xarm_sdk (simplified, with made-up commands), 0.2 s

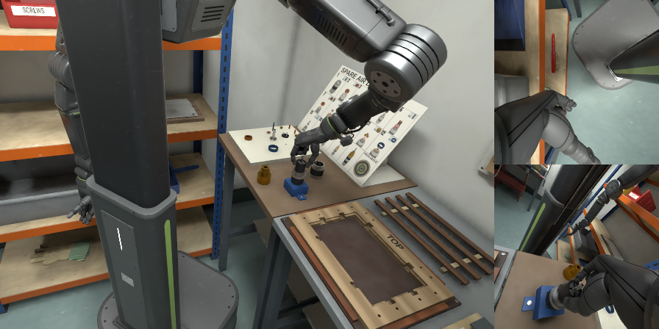R 232 -316 901, 2 3 -100, -29 96 2, 14, tips 14 22 104, 14 58 105, 6 38 53, -8 36 47, -18 35 43. L -111 273 625, -81 -5 -58, -56 -18 81, 81, tips 13 10 103, 18 -89 104, 3 -90 105, -11 -90 102, -24 -88 86. Base. Camera -521 -512 1375, 75 37 -55, 49 -87 9
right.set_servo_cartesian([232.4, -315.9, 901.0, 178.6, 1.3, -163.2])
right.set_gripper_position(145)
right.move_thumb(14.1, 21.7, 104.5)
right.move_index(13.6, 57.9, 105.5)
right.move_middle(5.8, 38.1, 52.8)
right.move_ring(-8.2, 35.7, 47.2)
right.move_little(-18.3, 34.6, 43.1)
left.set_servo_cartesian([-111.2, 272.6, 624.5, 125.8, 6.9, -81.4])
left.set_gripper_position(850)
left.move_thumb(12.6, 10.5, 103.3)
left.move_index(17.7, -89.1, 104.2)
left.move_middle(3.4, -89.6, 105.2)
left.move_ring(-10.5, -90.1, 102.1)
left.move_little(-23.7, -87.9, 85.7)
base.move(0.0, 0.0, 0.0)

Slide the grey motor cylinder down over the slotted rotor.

right.set_servo_cartesian([232.4, -315.8, 901.4, 178.6, 1.3, -163.2])
right.set_gripper_position(0)
right.move_thumb(14.1, 29.7, 102.5)
right.move_index(13.6, 48.9, 103.5)
right.move_ring(-8.3, 35.9, 46.9)
right.move_little(-18.0, 34.6, 43.1)
left.set_servo_cartesian([-111.3, 272.6, 624.5, 125.7, 6.8, -81.4])
left.move_thumb(12.6, 10.4, 103.3)
left.move_index(17.7, -89.0, 104.2)
left.move_middle(3.4, -89.5, 105.2)
left.move_little(-23.6, -87.9, 85.7)
base.move(-0.1, 0.0, 0.0)
